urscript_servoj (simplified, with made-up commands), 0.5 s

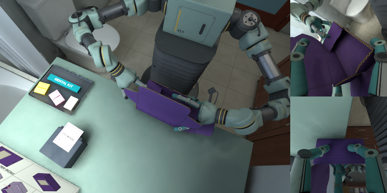R joints 77 50 -67 111 -95 77 69, 472 -99 49, 5 70 -71, -84 42 35, 53, tips 0 -35 146, 31 17 146, -29 17 146. L joints 70 49 -62 103 -74 69 171, 481 77 79, -4 -89 -45, -86 26 -45, 142, tips 0 90 141, 75 -43 144, -82 -47 140. Torso joints 251. Base. Camera 771 7 745, -38 -11 -92, -38 93 4
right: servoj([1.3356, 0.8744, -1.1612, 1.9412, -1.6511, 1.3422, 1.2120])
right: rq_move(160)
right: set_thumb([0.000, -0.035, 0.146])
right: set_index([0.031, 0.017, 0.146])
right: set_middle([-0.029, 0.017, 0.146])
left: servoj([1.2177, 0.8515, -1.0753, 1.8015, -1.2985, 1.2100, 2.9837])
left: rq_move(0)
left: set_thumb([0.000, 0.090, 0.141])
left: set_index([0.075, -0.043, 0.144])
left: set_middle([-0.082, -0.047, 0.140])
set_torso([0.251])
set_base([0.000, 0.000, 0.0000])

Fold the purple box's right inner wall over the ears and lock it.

right: servoj([1.5946, 0.6955, -1.3931, 1.9046, -1.8855, 1.6510, 1.3214])
right: rq_move(196)
right: set_thumb([0.000, -0.032, 0.146])
right: set_index([0.025, 0.014, 0.145])
right: set_middle([-0.023, 0.014, 0.145])
left: servoj([1.2165, 0.8491, -1.0747, 1.8006, -1.2968, 1.2092, 2.9810])
left: set_thumb([0.000, 0.088, 0.142])
left: set_middle([-0.077, -0.044, 0.143])
set_base([0.000, 0.000, 0.0001])
